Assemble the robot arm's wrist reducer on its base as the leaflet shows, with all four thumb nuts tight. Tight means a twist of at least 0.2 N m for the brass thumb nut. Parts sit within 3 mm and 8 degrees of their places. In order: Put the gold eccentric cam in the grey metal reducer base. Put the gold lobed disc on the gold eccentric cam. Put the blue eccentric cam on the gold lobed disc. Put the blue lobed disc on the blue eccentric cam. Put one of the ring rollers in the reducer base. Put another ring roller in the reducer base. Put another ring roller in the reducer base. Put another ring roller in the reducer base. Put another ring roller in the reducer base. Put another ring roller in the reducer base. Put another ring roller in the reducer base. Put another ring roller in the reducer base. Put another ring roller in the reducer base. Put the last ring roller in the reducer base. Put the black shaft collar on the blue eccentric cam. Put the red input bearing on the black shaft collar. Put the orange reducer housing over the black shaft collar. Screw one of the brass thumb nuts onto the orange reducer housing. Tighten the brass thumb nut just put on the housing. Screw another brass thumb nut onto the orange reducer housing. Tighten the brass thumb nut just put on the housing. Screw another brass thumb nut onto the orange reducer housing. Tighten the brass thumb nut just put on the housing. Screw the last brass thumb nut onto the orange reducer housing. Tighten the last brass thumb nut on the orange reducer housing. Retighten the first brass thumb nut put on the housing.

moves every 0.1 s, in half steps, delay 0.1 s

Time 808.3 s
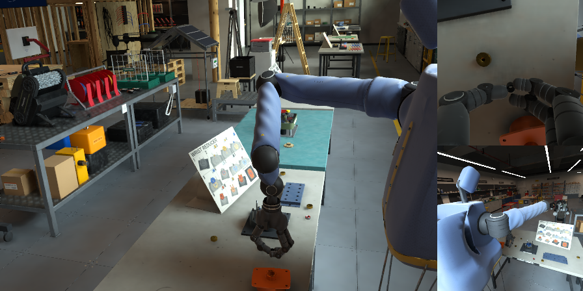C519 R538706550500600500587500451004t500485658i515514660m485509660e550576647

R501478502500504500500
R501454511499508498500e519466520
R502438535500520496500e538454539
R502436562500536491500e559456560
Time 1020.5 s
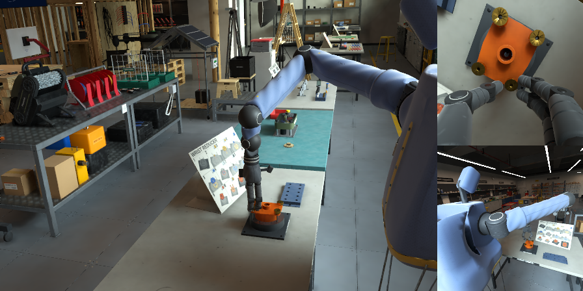C519 R526687607500600500512500401026t500475677i515524678m485524678e592556679

R500498496500408500500
R498496496501408502500e497486495
R498496496501408502500
R500496496500406500500
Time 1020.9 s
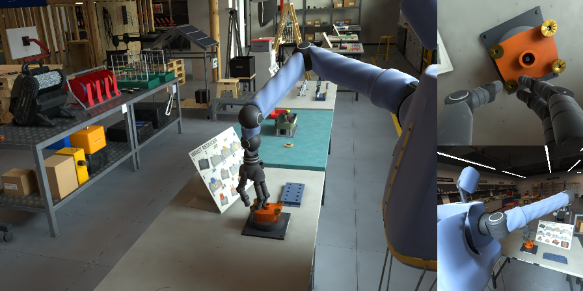C519 R525687607500600500578500438026t500475677i515524678m485524678e591552678

R503498496500406500500e497486495
R503498496500406500500
R502496495500406500500
R502496495500406500500e498490496
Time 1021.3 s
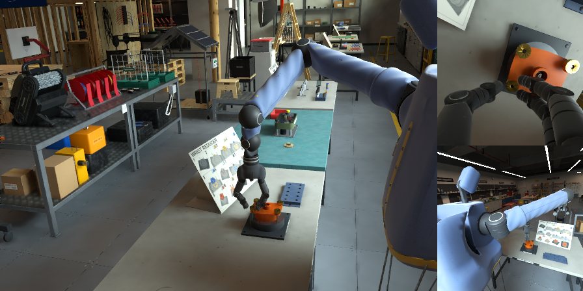C519 R525687606500600500600500494026t500475677i515524678m485524678e590548676

R502496495500408500500
R502496495500408500500e497486495
R503498496500406500500
R503498496500404500500e497486495
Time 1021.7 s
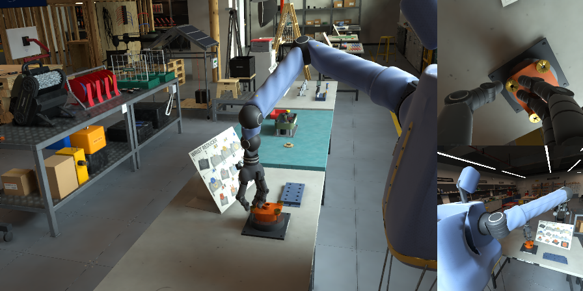C519 R525687606500600500575500566026t500475677i515524678m485524678e589545675

R504500496500406500500
R505500497500406500500
R504502498500408500500
R503504496500418500500e506526512
